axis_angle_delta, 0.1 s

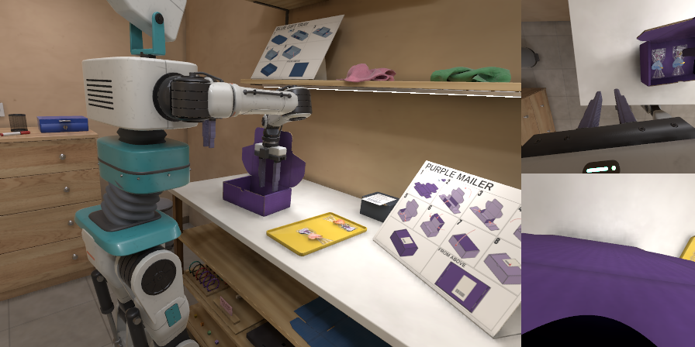R 523 -69 82, 1 0 -100, -1 -100 0, 60. L 459 240 210, 0 0 -100, 0 -100 0, 30. Base. Camera -373 -859 459, 71 66 -26, 69 -72 5

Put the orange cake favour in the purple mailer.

right position: -0.7 -2.0 2.8; rotation: -0.06 0.06 1.00 5.5
left position: 0.0 0.0 0.0
base: 0.0 0.0 0.0
